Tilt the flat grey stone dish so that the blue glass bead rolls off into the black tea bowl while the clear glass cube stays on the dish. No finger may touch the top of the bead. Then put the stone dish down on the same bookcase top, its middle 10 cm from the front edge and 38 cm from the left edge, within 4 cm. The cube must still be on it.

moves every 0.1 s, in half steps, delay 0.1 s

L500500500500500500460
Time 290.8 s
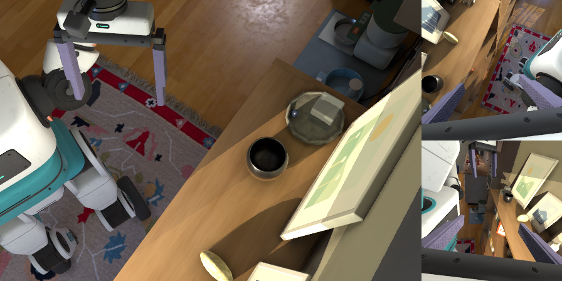C568 R400667265570543558566495425128e322706213 L459672336494594467400496507128e447654415

L508504502500498500460
L520508506499492498460
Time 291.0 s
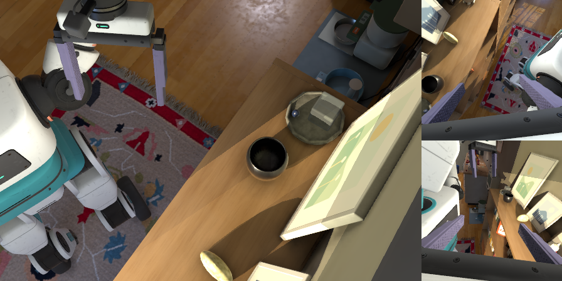C568 R400667265570543558566495425128e322706214 L459672336494594467400497507128e447654415

L542516511497484499500
L567524517496476498460
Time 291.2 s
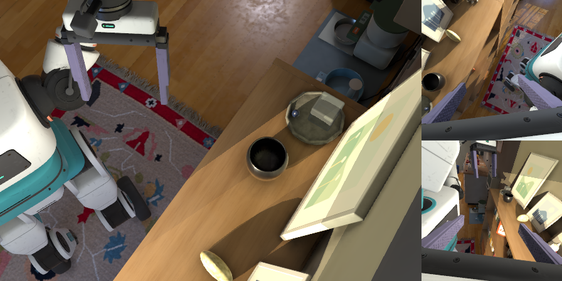C568 R400667265570543558566495425128e322706214 L462673336496594466400497503111e448655416

L584530521495472496476
L589534522495470496500
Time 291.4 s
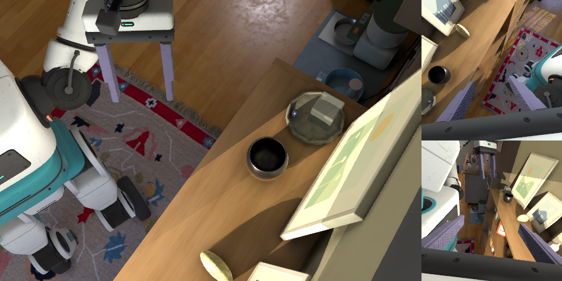C568 R400667265570543558566495425128e322706214 L470676338500593464400497494076e449658418

L590534524497468495500e502524515
L590534524497466495500e497520514
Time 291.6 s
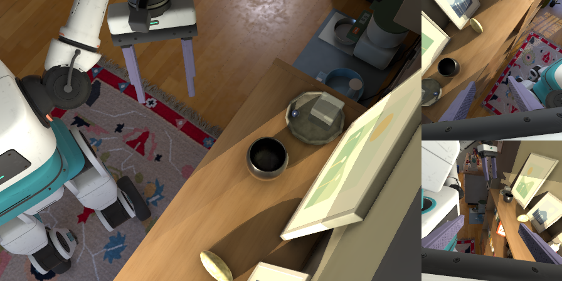C568 R400667265570543558566495425128e322706214 L480680341505593463402498482076e451662419

L590532524497466495500e499518510
L593532524497468495500e503516508
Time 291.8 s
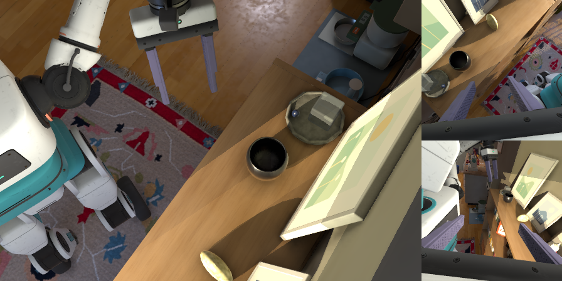C568 R400667265570543558566495425128e322706214 L490684343511592462405499470076e451664421

L594532526496468493500
L591534526494466494500
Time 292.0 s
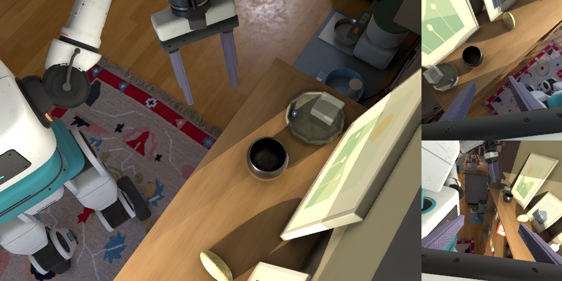C568 R400667265570543558566495425128e322706214 L500687346517591463409500459076e451666422

L591534526495466496500
L591532526497468495500
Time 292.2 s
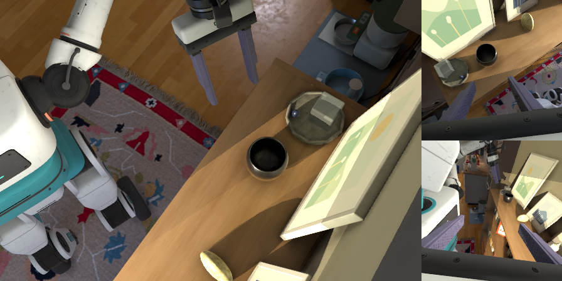C568 R400667265570543558566495425128e322706214 L510691349522590463415500448076e452668422

L591532526497468495500
L592532527496466493500
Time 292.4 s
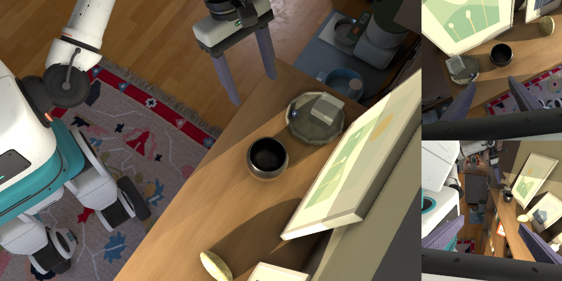C568 R400667265570543558566495425128e322706214 L520695351528589465421500438076e453669422

L590532527496468493500
L586530524495470496500
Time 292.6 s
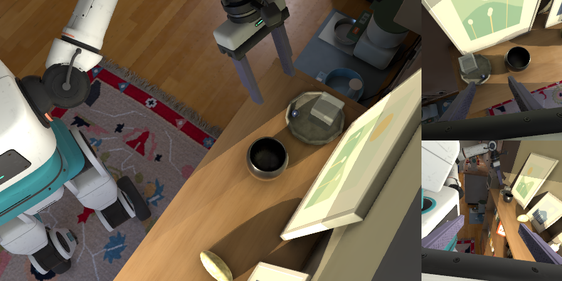C568 R400667265570543558566495425128e322706214 L527697353532589467427500431076e455669422

L571526519495474496500
L549518514498482497500
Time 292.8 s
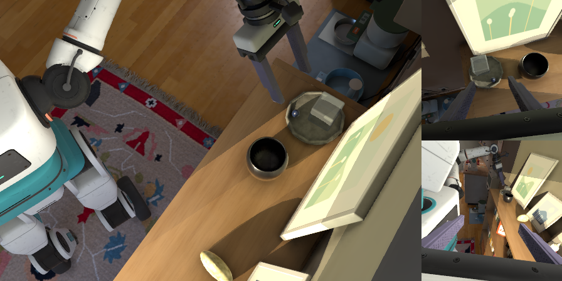C568 R400667265570543558566495425128e322706214 L538702357538587469437499422076e457669421

L524508508501490497500
hold
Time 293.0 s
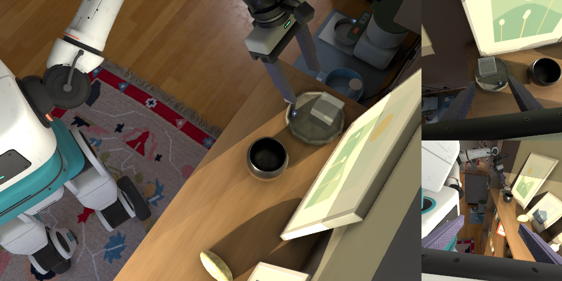C568 R400667265570543558566495425128e322706214 L543703358540587471442500419076e458669420

L502500499
hold
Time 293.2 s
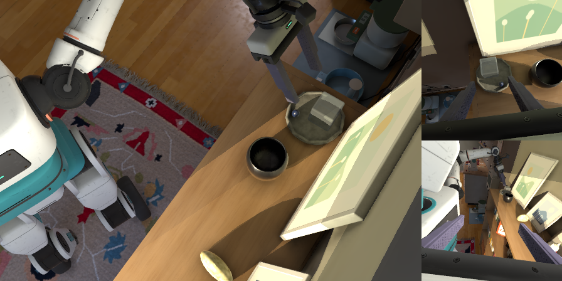C568 R400667265570543558566495425128e322706214 L543703358541587472443500418076e458669419

hold
L502506496
L507516493
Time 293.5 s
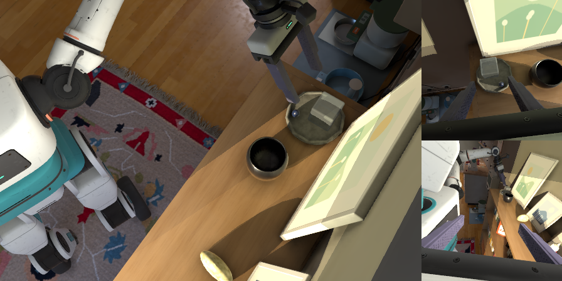C568 R400667265570543558566495425128e322706214 L543703358541587472443500418076e459669419

L518534487
L528552478
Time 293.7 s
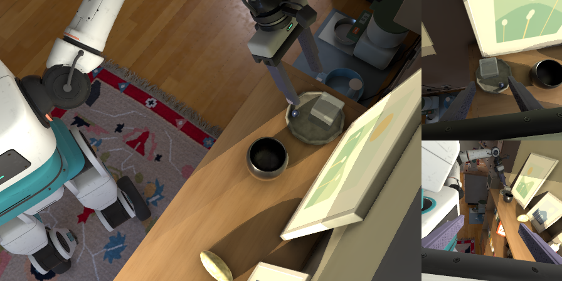C568 R400667265570543558566495425128e322706214 L544705357541587472443500418076e459669419

L532560473
L531558474
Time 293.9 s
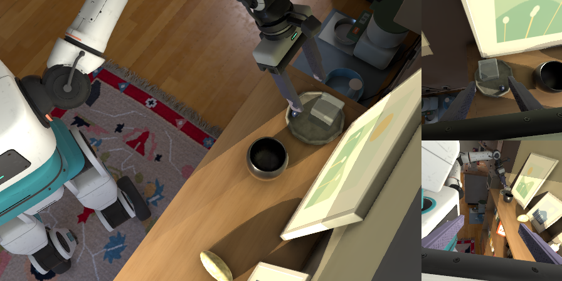C568 R400667265570543558566495425128e322706214 L546709356541587472443500418076e462671418

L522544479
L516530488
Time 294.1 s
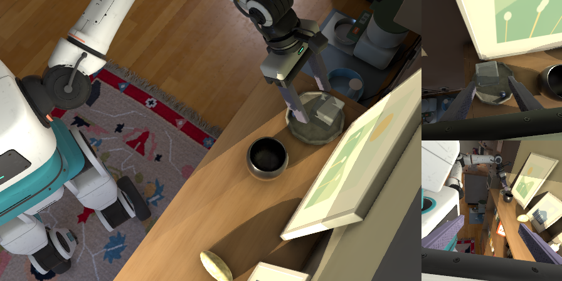C568 R400667265570543558566495425128e322706214 L550717352541587472442500418076e465672417

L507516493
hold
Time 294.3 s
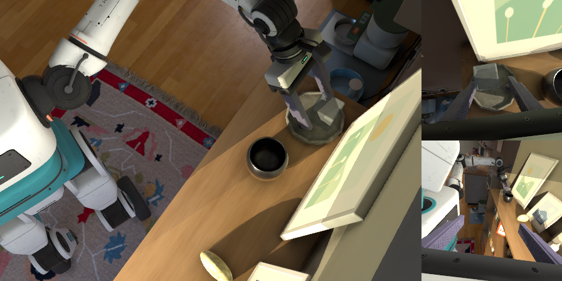C568 R400667265570543558566495425128e322706214 L552720350541587472443500418076e467673416

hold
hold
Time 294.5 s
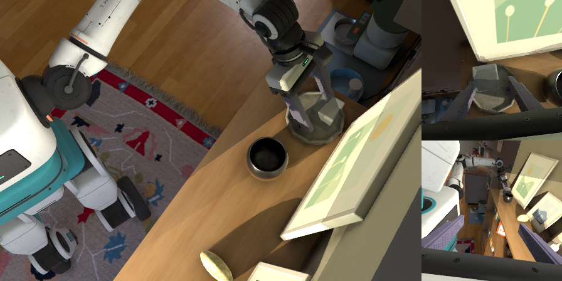C568 R400667265570543558566495425128e322706214 L552721350541587472443500418076e467674416

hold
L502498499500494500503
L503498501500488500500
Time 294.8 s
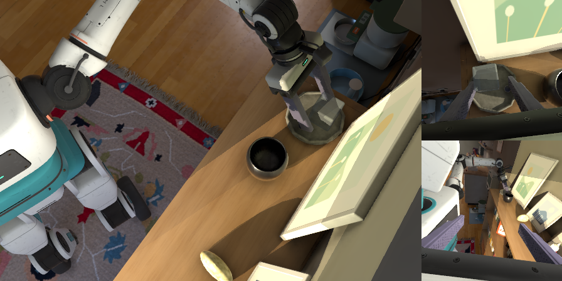C568 R400667265570543558566495425128e322706214 L552721350541587472443500418076e467674416

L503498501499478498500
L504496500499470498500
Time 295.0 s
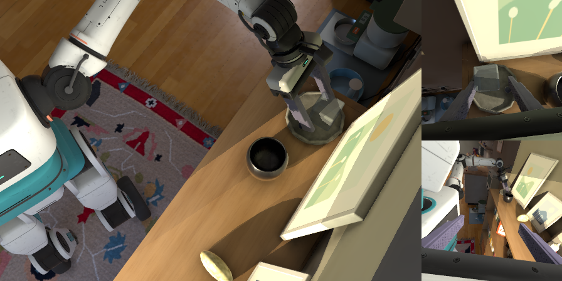C568 R400667265570543558566495425128e322706214 L553721350543587474448500415076e467673415

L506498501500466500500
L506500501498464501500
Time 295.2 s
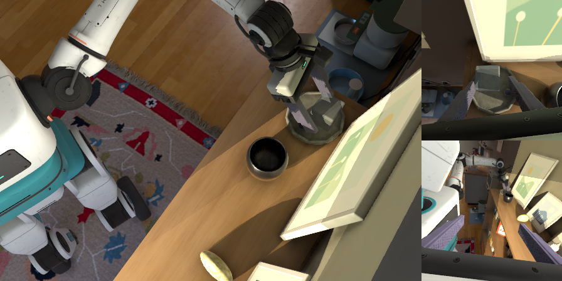C568 R400667265570543558566495425128e322706214 L553720350546586479459500409079e467670415

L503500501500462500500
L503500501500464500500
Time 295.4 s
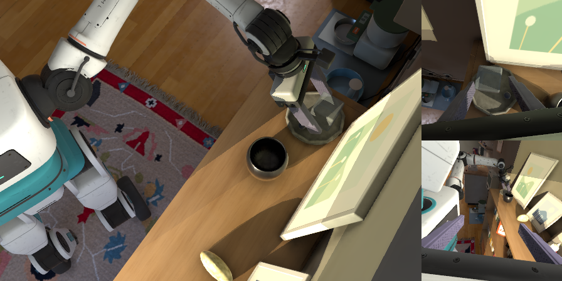C568 R400667265570543558566495425128e322706214 L554720350548586486472500404079e467668413

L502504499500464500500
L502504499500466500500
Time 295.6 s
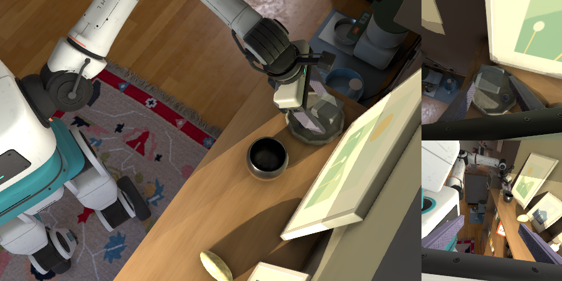C568 R400667265570543558566495425128e322706214 L554720350550586493485500401079e468665410

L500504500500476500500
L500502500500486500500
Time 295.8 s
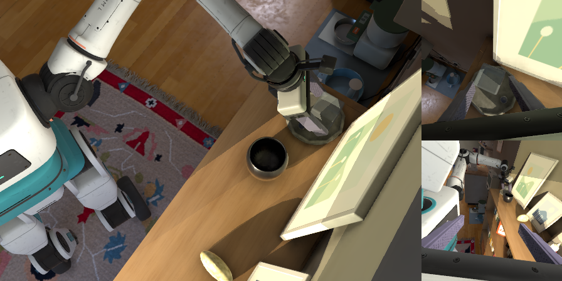C568 R400667265570543558566495425128e322706214 L554721350550587499497500400079e469663407

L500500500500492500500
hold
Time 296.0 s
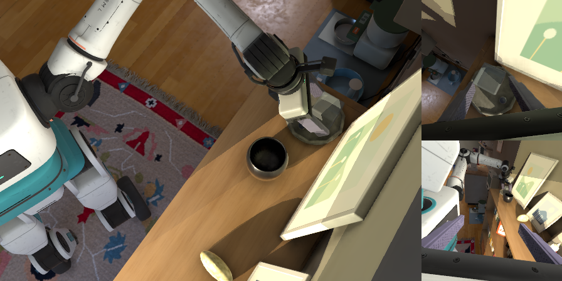C568 R400667265570543558566494425128e322706214 L554721350550587501502500400079e470662406

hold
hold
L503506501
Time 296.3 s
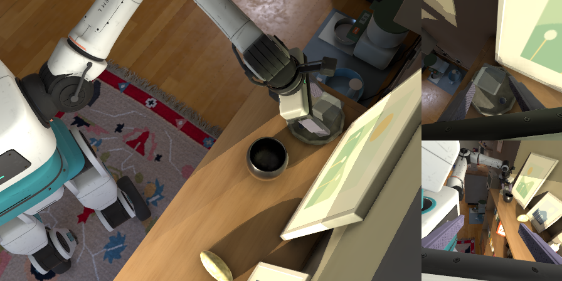C568 R400667265570543558566495425128e322706214 L554721350550586502503500400079e470662405

L507512500
L507518500
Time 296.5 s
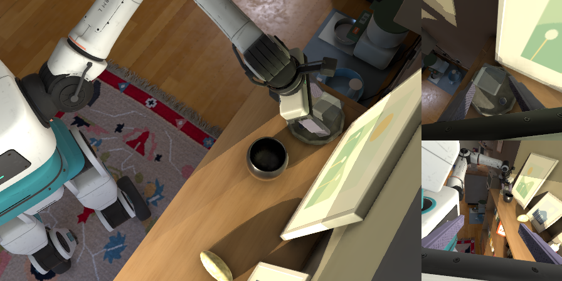C568 R400667265570543558566495425128e322706214 L555722350550587502502500400079e470662405

L506520501
L503520501
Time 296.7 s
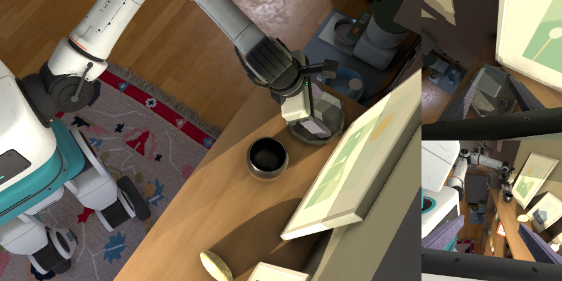C568 R400667265570543558566495425128e322706214 L555723350550587502503500400079e471662405

L500518500498500501518
L500518500
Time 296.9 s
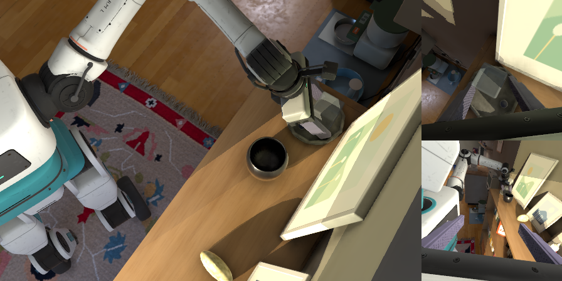C568 R400667265570543558566495425128e322706214 L556725350551586501502500400079e471663405

L500522500
hold
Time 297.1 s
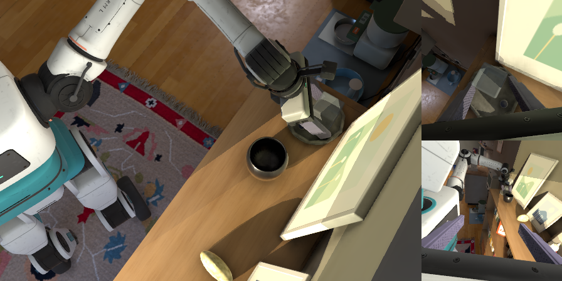C568 R400667265570543558566494425128e322706214 L556725351551586501502500400087e471663405

L500524500
L500524500499500503500
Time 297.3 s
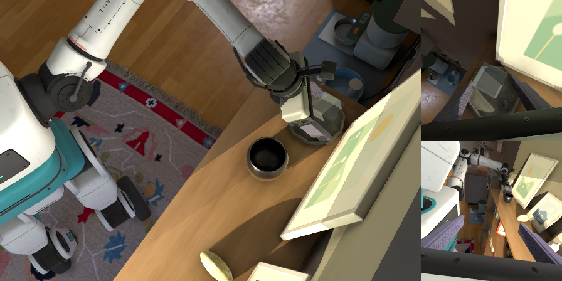C568 R400667265570543558566494425128e322706214 L556725351551586501502500400092e471663405

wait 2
L500518500
L500512500
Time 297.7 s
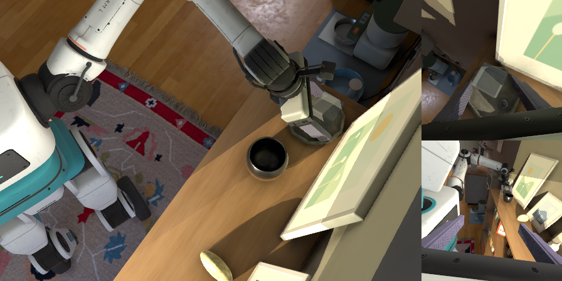C568 R400667265570543558566494425128e322706214 L556725351552586501502500400092e471663405

L498496501
L498476501
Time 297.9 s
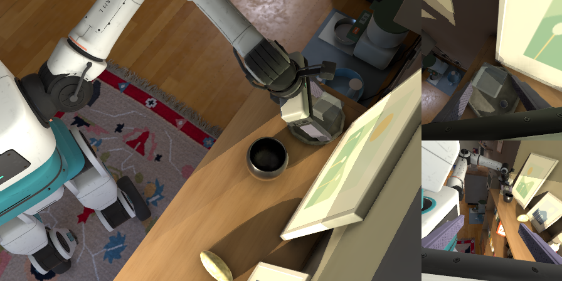C568 R400667265570543558566494425128e322706214 L556725351551586501502500400092e471663406

L497450502
L490428499500502500500
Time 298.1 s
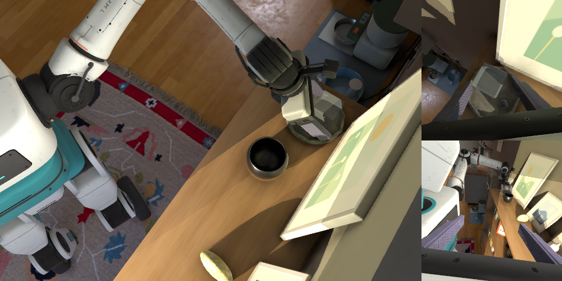C568 R401667265569543558566495425128e322706214 L556723351550587501502500400092e471663405

L478424488500510500500
L471428476499518498500
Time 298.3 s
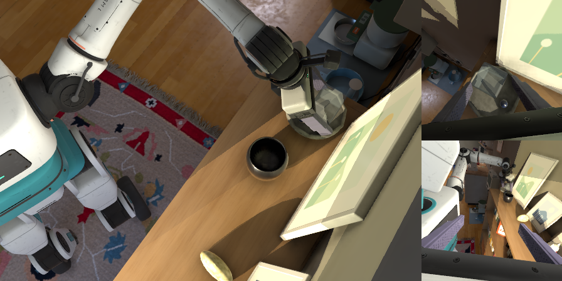C568 R400667265570543558566495425128e322706213 L554715350550587500501500400092e470661405

L463444459499526498500
L456460448502530499500
